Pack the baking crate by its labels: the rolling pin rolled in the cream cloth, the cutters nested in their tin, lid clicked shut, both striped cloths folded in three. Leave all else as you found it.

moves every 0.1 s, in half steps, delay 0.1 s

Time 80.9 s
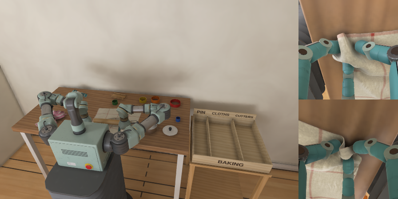C533 R449751513500600500449500414021t500480644i514508643m484509643e518689502 L375751526500600500472500596021t500520645i515491644m484491644e307682538

R497498503i502502502m497501502 L503498503i502499501m498499501
R497498503t500499501 L505498503m498499501
R497498503t500499501i502501501m498501501 Lt500501501i501499501
Lt500502501i501499501m498499501
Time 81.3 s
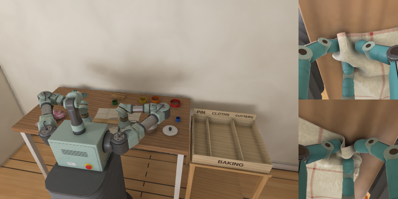C533 R449751514500600500449500414024t500479645i516510645m482510645e518689503 L376751526500600500472500596025t500520645i517490645m482490645e307682538

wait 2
Rt500499501
Rt500501500i498499500m501499500 Lt500499500i498501499m501501500
Rt500504499i494497498m505497498 L500500498t500496499i494504497m505503498
R498498500t500506498i492495497m508495497 L500500500t500494498i492505496m508504497
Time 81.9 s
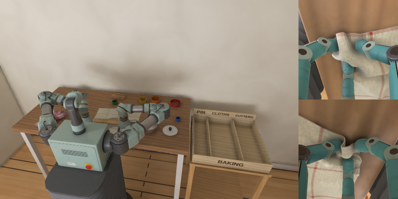C533 R449751515500600500449500414024t500480646i517510645m482510646e518689503 L376751527500600500472500596025t500520646i517490646m482490645e308682539

R498498500i493496497m507496497 L502500500t500494498i493504497m507504497
R498498501t500504499i495497498m505497498
Rt500503499m503498499 L502498500t500497499i497501499m503502499
R498498501i498499499m503499499 L502498500t500498500i498501500
